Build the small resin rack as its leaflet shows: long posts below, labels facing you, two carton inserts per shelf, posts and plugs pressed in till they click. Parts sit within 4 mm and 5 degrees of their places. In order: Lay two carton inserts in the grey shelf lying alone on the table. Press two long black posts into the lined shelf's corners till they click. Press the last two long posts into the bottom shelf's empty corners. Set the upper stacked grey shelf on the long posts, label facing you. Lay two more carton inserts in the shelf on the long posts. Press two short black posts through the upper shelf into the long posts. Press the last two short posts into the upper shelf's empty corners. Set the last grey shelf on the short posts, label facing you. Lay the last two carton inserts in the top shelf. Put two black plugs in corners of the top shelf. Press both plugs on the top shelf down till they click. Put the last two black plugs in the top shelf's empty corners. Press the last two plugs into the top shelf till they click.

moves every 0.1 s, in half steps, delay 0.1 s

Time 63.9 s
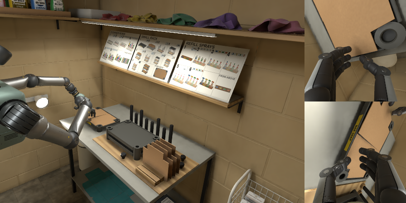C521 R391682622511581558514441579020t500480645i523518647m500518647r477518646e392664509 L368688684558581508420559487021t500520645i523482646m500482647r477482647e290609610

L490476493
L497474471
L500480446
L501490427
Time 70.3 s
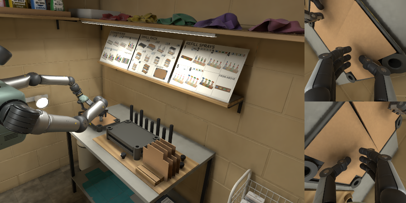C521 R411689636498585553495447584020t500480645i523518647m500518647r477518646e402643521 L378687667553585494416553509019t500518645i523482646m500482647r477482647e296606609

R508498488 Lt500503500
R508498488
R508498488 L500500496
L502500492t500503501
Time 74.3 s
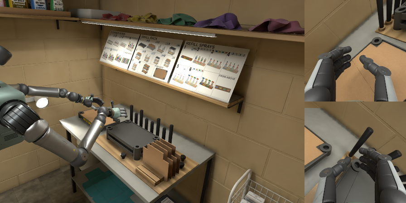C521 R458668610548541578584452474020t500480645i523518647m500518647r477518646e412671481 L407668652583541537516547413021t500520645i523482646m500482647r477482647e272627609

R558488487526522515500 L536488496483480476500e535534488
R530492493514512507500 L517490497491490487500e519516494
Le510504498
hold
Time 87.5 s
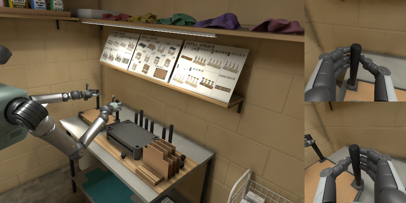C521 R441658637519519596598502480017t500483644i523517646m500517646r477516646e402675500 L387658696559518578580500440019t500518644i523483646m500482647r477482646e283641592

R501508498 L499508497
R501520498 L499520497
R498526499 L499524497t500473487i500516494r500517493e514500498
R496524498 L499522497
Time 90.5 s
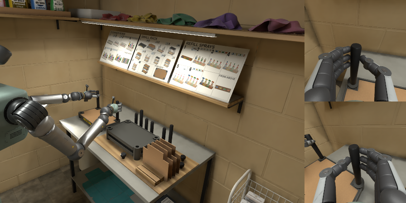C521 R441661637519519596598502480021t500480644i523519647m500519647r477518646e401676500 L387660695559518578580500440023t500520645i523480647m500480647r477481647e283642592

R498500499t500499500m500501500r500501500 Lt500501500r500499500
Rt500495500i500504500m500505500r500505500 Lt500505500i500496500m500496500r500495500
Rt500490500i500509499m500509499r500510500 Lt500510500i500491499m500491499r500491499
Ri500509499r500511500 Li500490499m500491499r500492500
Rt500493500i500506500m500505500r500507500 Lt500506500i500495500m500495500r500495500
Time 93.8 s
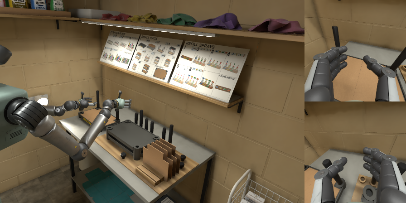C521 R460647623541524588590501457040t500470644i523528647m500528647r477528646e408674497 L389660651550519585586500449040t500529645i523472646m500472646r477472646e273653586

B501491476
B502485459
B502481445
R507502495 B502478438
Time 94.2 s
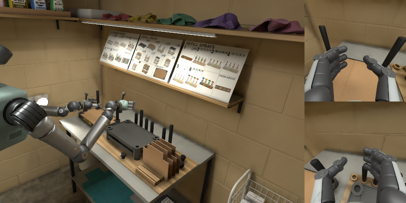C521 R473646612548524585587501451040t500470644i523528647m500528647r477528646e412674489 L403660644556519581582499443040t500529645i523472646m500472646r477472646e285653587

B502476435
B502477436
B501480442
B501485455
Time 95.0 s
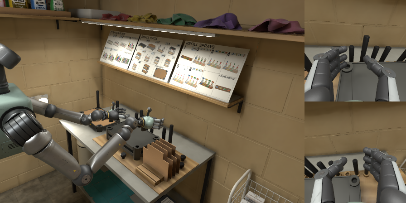C521 R520647550570524568570501428040t500470644i523528647m500528647r477528646e425674452 L463660602576519562563500422040t500529645i523472646m500472646r477472646e332653583

hold
hold
hold
hold
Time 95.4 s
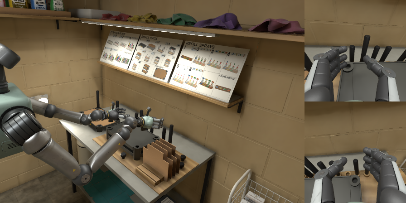C521 R519647551570524568569501428040t500470644i523528647m500528647r477528646e425674452 L462660602576519562563500422040t500529645i523472646m500472646r477472646e331653583

hold
R516524495500506500500 L528498498500496500500
R537550489500514500500 L559500498501492498500
R546560485499516497500 L574502495503492499500
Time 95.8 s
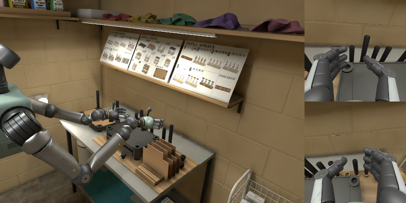C521 R520648551571524566568501427040t500470644i523528647m500528647r477528646e425674452 L464660602576519562564500423040t500529645i523472646m500472646r477472646e334653581

R542554483499514497500 L569502492502492501500e577482454
R530538486501512498500 L548498493500492500500
R516520490500508500500 L527496496
R504506497 L509498500
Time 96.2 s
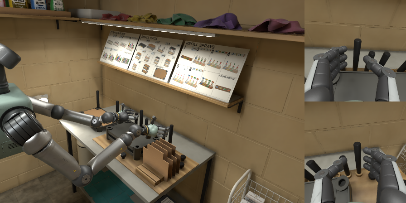C521 R530661547578523559560500420040t500470644i523528647m500528647r477528646e425674451 L479661601572519567568500427040t500529645i523472646m500472646r477472646e350650572

R498500499 L500498500
hold
hold
hold
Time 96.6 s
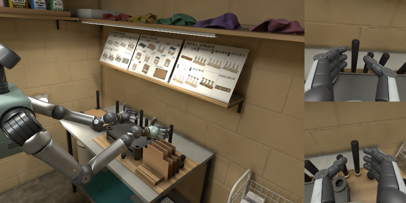C521 R531662547578524558559500419040t500470644i523528647m500528647r477528646e425674452 L481661601572519567569500427040t500529645i523472646m500472646r477472646e352650570

hold
L497498501
hold
hold
L496498500
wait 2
R513502513 L512504515499500497500
R529506528499502497500 L528510530
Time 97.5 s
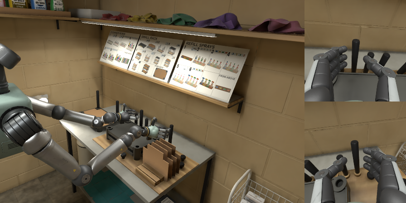C521 R531662547578524557559500419040t500470644i523528647m500528647r477528646e425674452 L481662601572519567568500427040t500529645i523472646m500472646r477472646e352650570

R532508530 L529512531
R527508522 L523506525
R522504518e521476520 L519502521
R521502517 L517498520
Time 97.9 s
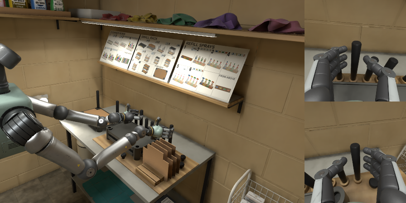C521 R539664553579523557558499419040t500470644i523528647m500528647r477528646e429670458 L488664608572518567569499427040t500529645i523472646m500472646r477472646e357648566

R512500508 L510498512
hold
hold
R496496500
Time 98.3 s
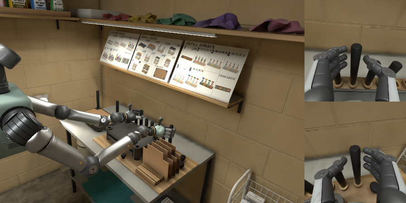C521 R541665555579523557558499419040t500470644i523528647m500528647r477528646e431667460 L490665610572519567568499427040t500529645i523472646m500472646r477472646e360646564

Rt500501501i500498500m500498500 Lt500499500i500502500m500501500r500501500
Rt500504501i500494500m500495500r500496501 Lt500496500i500505500m500505500r500505500
hold
Rt500505500i500494500m500495500r500496500 Lt500496500i500505500m500505500
Rt500506500i500494500m500495500r500494500 Lt500496500i500505500m500505500r500504500
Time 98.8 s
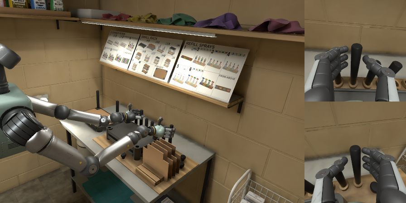C521 R541665555579523557558499419035t500472645i523524647m500525647r477526647e431667460 L490665610572519567569499427035t500527645i523475646m500475646r477475646e360646564

Rt500506500i500494500m500495500r500494500 Lt500496500i500505500m500505500r500504500
Rt500506500i500494500m500495500 Lt500496500i500505500m500505500r500504500
Rt500506500i500494500m500495500r500495500 Lt500496500i500505500m500505500r500504500
Rt500501500i500499500m500495500r500494500 Lt500496500i500505500m500505500r500504500
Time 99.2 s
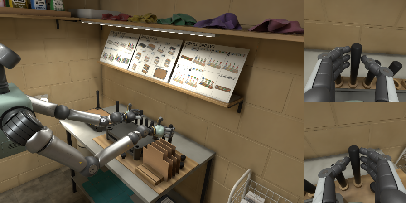C521 R541665555579523557558499419024t500478645i523518647m500519647r477520647e431667460 L490665610572519567569499427025t500523645i523481646m500480646r477480646e360646564

Rm500499500r500494500 Lt500501500i500505500m500502500r500504500
Rt500503499i500497499m500499500r500499500 Li500499500m500499500r500504500
Rt500515495i500491497m500494498r500495498 Li500499500r500505500
Rt500526488i500486494m500488495r500490495 Lm500499500r500502500
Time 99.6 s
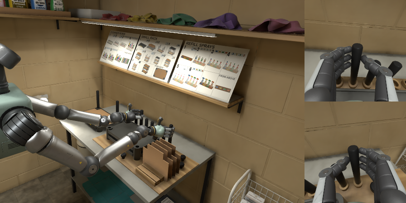C521 R541665555579523557558499419022t500478646i523517647m500518647r477516648e431667460 L490665610572519567568499427023t500523645i523484647m500482647r477483646e360646564

Rt500532483i500482492m500483493r500484493 Lt500488496i500507498m500507498r500504498
Lt500477491i500514496m500513496r500510496
Rt500529485i500482493 Lt500470485i500518493m500517493r500515493
R498494499 L498494499t500472486m500515494
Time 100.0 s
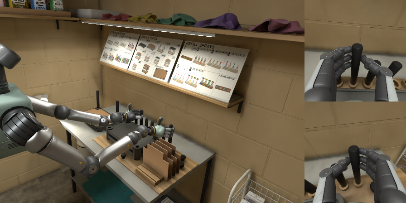C521 R541665555579523557558499419018t500481644i523516647m500517647r477516647e431667460 L490665610572519567569499427020t500521644i523485647m500484646r477485646e360646564

R498480499 L497482501501498498500m500515494r500515493e505488503
R497464501 L496466500r500515494
R496458500 L496458500t500473487
R494456499500498500500 L497456501
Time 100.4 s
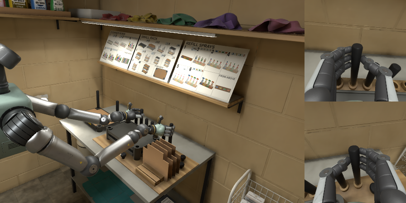C521 R542662555579523557558499419018t500481644i523516647m500517647r477516647e432667460 L490662610571518568569499428019t500520644i523485647m500484646r477485646e360645565

R487446498500496500500 L499452511500502500500
R475434496500496500500 L503446521499506502500
R457422496500492500500e504498496 L507442539499510502500
R444420496499488502500e503498495 L510442552499512502500
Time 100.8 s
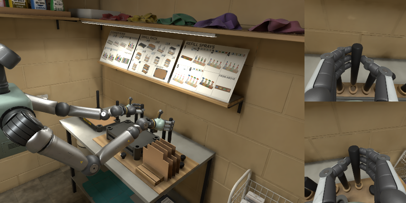C521 R539651554578523558560499420018t500481644i523516647m500517647r477516647e433666460 L491652612572518566568499426019t500520644i523485647m500484646r477485646e359642568

R449430494499488502500 L509452549499510502500
R460446495500490500500 L506462537498508499500
R479472498 L502480519
R491488500 L496490507500502500500
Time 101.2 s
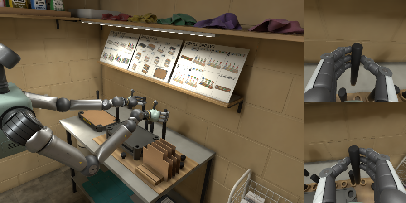C521 R529636554573524564566500425018t500481644i523516647m500517647r477516647e432666460 L494641622577519561562499422019t500520644i523485647m500484646r477485646e360636572

hold
hold
hold
hold
B499501503
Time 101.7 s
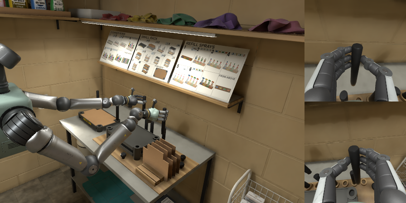C521 R528635554572524565567500426018t500481644i523516647m500517647r477516647e432666460 L494641623578520560561499421019t500520644i523485647m500484646r477485646e359635573

B494503514
B488506529
B482510543
B477512555
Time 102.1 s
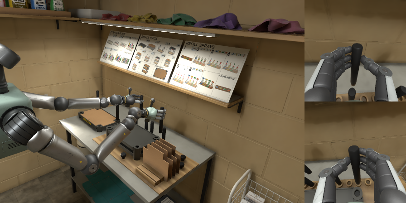C521 R522636562569524568570500429018t500481644i523516647m500517647r477516647e430666464 L485641629575520564565499424019t500520644i523485647m500484646r477485646e352635573

B474513562
L499498497 B471515569
B470515570
B471514568
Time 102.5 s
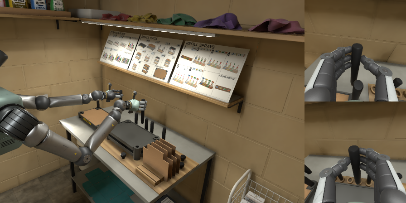C521 R487635593555524580582500443018t500481644i523516647m500517647r477516647e416666479 L439641653562520576578499437019t500520644i523485647m500484646r477485646e319635573

B473513564
B478511555
B482509545
B488507530
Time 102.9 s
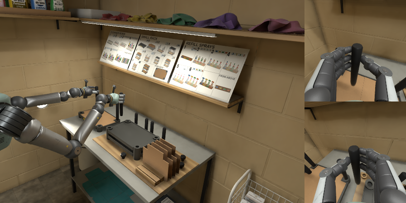C521 R447635618539524589592499460018t500481644i523516647m500517647r477516647e399666492 L387640667546519587589499454019t500520644i523485647m500484646r477485646e286635565

B493504516
R504500497
hold
hold
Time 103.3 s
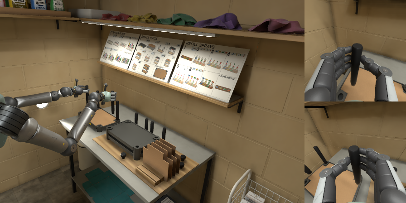C521 R434635624534524591594499465018t500481644i523516647m500517647r477516647e393666496 L372641669541519589591499459019t500520644i523485647m500484646r477485646e277635562

hold
Rt500528486m500483493r500484493
Lt500473488i500517493m500516494
hold
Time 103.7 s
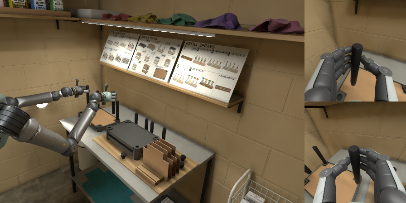C521 R435635623534524591594500465018t500481644i523516647m500517647r477516647e394666496 L372641669541519589591499459019t500520644i523485647m500484646r477485646e277635562

hold
R481510484500494500500 L488506494500506500500
R462524469500488500500 L475514492500512500500
R445538459500484500500 L460522491500518500500
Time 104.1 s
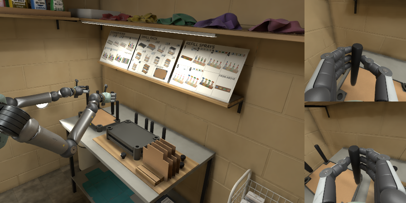C521 R432637621531524592595500468018t500481644i523516647m500517647r477516646e393667495 L371642668543520588590499456019t500521644i523485647m500484646r477485646e275636562

R436542454500480500500 L454524490500522500500
R430546453500478500500e475538452 L448530492500522500500
R429544458500480500500e480532452 L450528493503520499500
R443536467502484501500 L456524494503516499500
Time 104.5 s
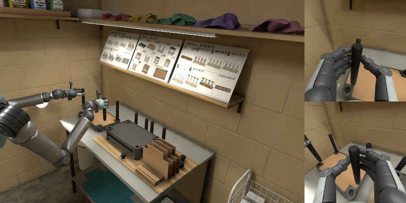C521 R418647612518524595598500482018t500481644i523516647m500517647r477516646e387676484 L361648667556519581582500443019t500521644i523485647m500484646r477485646e260643563

R462522478502488501500 L470512496500512500500
R479512487 L486506497
L495500497500502500500
hold
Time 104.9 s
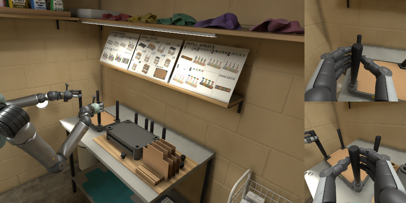C521 R410651608511524597599500489018t500481644i523516647m500517647r477516646e383680478 L356651666561519577578500437019t500521644i523485647m500484646r477485646e252645563

hold
R499508502500498500500 L497506501
R499518502 L496516504
R500522500 L496520503
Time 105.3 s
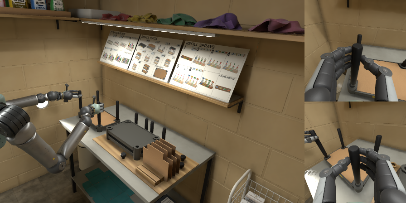C521 R410653608510524597599500490018t500481644i523516647m500517647r477516646e383681478 L356652666561519577578500437019t500521644i523485647m500484646r477485646e252645563

R500518500 L498518499e506498501
R498514499500500500500 L499516497
R499514497 L498514499
R499510497 L499510497
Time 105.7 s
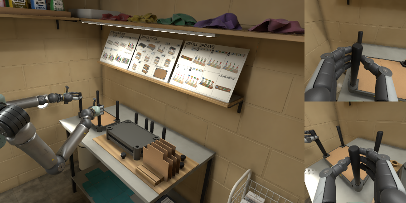C521 R410657609510524597599500490018t500481644i523516647m500517647r477516646e383681476 L356656667561519577578500437019t500521644i523485647m500484646r477485646e252646562

L499502497
hold
Lt500474488i500518492
hold
Rt500527487i500481492m500482492
R499502497 L499502497
R499514497 L499514497
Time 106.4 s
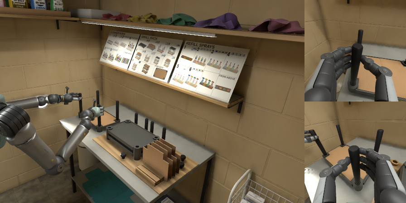C521 R411658609510524597599500490018t500481644i523516647m500517646r477516646e382682475 L356658667561519577578500437019t500521644i523485646m500484646r477485646e253646562

R498524499 L499524497
R498524499 L498524499
R498526499 L496524498
R502526501 L498524499
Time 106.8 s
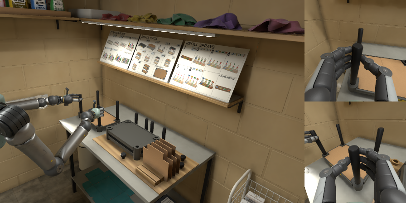C521 R410661608510522597599500490018t500481644i523516647m500517646r477516646e381682474 L356660667562518577578500437019t500521644i523485646m500484646r477485646e254647561

hold
Rt500529485i500482493m500484494r500485494
L500522500498500504500
L501522498
